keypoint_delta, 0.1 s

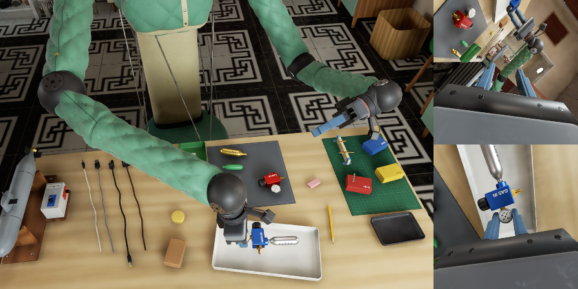R 55 858 424, 22 98 -1, -9 1 -100, 27. L 268 713 662, -89 23 -40, 3 -84 -54, 45. Camera 920, -1 76 65, 100 2 0

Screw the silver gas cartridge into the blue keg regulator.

R499517497498500474502500526 L500500500
